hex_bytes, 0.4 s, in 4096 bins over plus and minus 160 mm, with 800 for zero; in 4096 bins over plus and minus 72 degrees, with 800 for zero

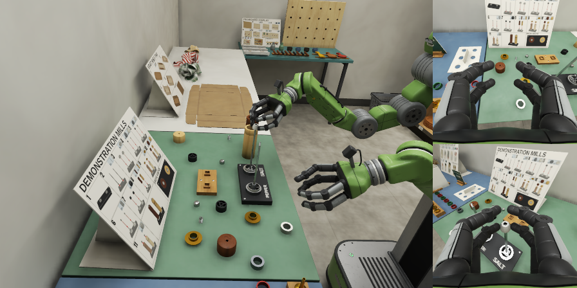R 157 447 882, -73 36 -59, -63 0 78, 9, tips 18 -13 145, 18 12 145, -18 17 147, -18 -17 147. L 238 465 551, -90 44 6, 7 0 100, 35, tips 18 26 146, 18 -26 146, -18 -26 147, -18 25 147. Base. Camera 1480, 2 52 85, 100 -5 0

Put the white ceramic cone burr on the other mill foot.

6568058A2800800800EE2800800800800800800800800800800800800800800800800800800B7D800800800800800800800800800800800800800800800
